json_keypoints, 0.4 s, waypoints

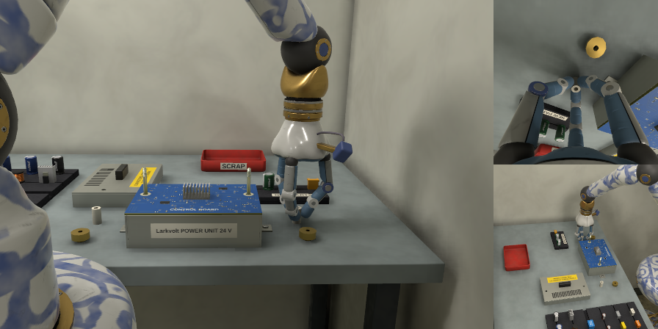R 495 -194 23, 0 0 -100, -31 95 0, 9, tips 0 -12 146, 10 5 147, -12 7 146. Base. Camera -151 -278 274, 93 25 -26, 26 -97 2
{"arm": {"points": [494.7, -194.1, 143.5, 499.0, -208.0, 23.5, 490.1, -180.7, 23.5], "thumb": [0.0, -12.0, 146.3], "index": [10.3, 5.4, 146.8], "middle": [-11.6, 6.9, 145.9]}, "base": [0.0, 0.0, 0.000]}

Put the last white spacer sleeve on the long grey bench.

{"arm": {"points": [494.7, -194.1, 143.4, 499.4, -209.1, 23.5, 489.8, -179.6, 23.4], "thumb": [0.0, -13.0, 146.3], "index": [12.0, 6.1, 147.0], "middle": [-12.9, 7.5, 146.1]}, "base": [-0.1, 0.0, 0.000]}
